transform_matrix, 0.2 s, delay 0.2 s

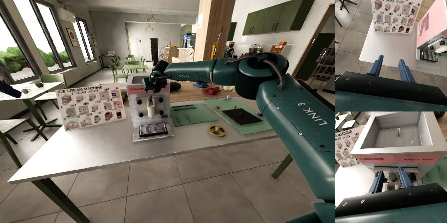R 727 -47 319, 76 21 -62, 26 -97 0, 40. L 510 381 412, 64 0 -77, 0 -100 0, 43. Base. Camera 118 -18 530, 85 -18 -50, -20 -98 0
right matrix: 0.596 0.260 0.760 0.727 0.158 -0.966 0.207 -0.047 0.788 -0.003 -0.616 0.319; gripper: 0.040
left matrix: 0.768 -0.004 0.640 0.510 -0.005 -1.000 0.001 0.381 0.640 -0.004 -0.768 0.412; gripper: 0.043
base: 0.000 0.000 0.000

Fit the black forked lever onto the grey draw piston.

right matrix: 0.619 0.350 0.703 0.698 0.239 -0.937 0.256 -0.136 0.748 0.010 -0.663 0.298; gripper: 0.043
left matrix: 0.768 -0.004 0.640 0.510 -0.005 -1.000 0.001 0.380 0.640 -0.004 -0.768 0.412
